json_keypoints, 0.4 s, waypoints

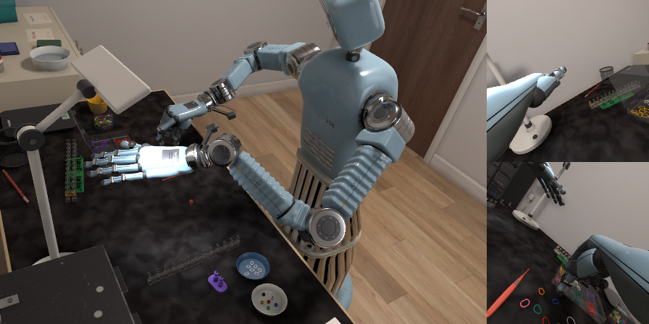R 481 -270 88, 31 5 -95, 93 16 32, 17, tips 17 59 128, 16 114 127, 7 70 81, -9 63 72, -21 60 63. L 647 -58 169, 6 -40 -92, -93 31 -19, 53, tips 58 -140 61, 29 -203 90, 5 -218 91, -20 -206 88, -45 -175 76. Camera 914 732 855, -47 -65 -60, -86 50 14
{"right": {"points": [443.6, -276.3, 202.2, 464.1, -273.0, 82.5, 498.6, -267.1, 94.3], "thumb": [16.8, 58.5, 127.6], "index": [16.1, 113.9, 127.3], "middle": [6.7, 70.0, 81.4], "ring": [-9.4, 63.0, 71.7], "little": [-20.5, 60.2, 62.8]}, "left": {"points": [640.5, -10.0, 278.7, 613.1, -46.2, 161.7, 681.4, -69.3, 175.9], "thumb": [57.7, -140.5, 60.5], "index": [29.0, -203.2, 89.8], "middle": [4.8, -217.8, 91.4], "ring": [-19.7, -206.2, 87.6], "little": [-44.6, -175.2, 76.3]}}

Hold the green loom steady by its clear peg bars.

{"right": {"points": [443.6, -276.5, 202.1, 466.7, -272.6, 83.3, 495.9, -267.6, 93.3], "thumb": [15.9, 61.9, 126.5], "index": [16.0, 112.0, 127.3], "middle": [6.7, 69.1, 81.4], "ring": [-9.9, 63.0, 72.0], "little": [-19.6, 60.2, 62.4]}, "left": {"points": [665.6, -71.2, 237.1, 639.1, -82.4, 115.1, 700.9, -118.1, 126.4], "thumb": [57.3, -140.9, 60.5], "index": [29.0, -204.1, 86.8], "middle": [4.7, -217.6, 91.9], "ring": [-19.6, -206.1, 87.7]}}
